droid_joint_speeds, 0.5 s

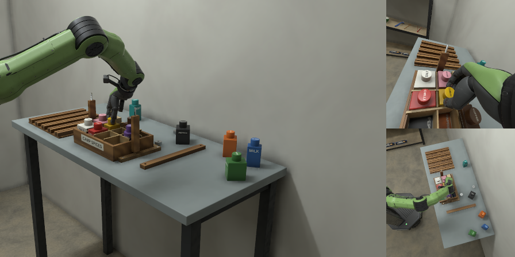R joints -35 131 88 40 117, 526 -355 101, -12 19 -97, 85 52 0, 28, tips 14 24 125, 24 66 126, 6 67 126, -10 43 56. Torso joints 582. Base. Camera -827 -964 557, 93 21 -32, 23 -97 4

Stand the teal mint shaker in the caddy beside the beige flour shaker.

[0.08, 0.03, -0.07, 0.17, 0.06, 0.61, 0.002, -0.005, 0.000, 0.000, 0.009, 0.000, 0.000, 0.009, 0.000, 0.000, -0.004, 0.017, 0.000, 0.000, 0.000, 0.000]
